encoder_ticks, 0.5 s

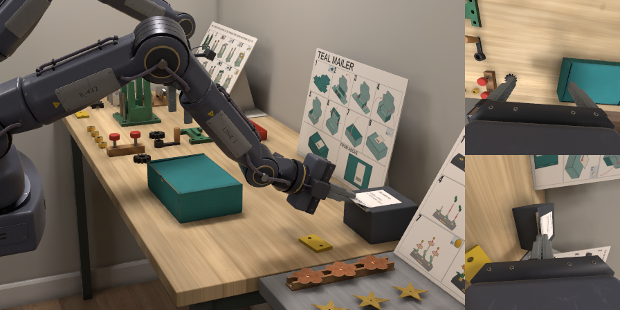R joints 12 62 -5 76 -6 -27 -103, 754 -316 91, 90 -7 -42, 42 -3 91, 0. L joints -27 52 -40 75 12 61 -7, 572 189 162, 0 0 -100, -1 -100 0, 110. Torso joints 570. Base. Camera -15 -1427 640, 39 86 -33, 91 -41 0
2188,2755,1996,2913,1978,1743,877,0,1741,2641,1588,2898,2188,2744,1966,110,570,0,0,2048

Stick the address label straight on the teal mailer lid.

2169,2691,1987,2971,1992,1751,872,0,1741,2641,1587,2897,2187,2747,1966,70,569,0,0,2048
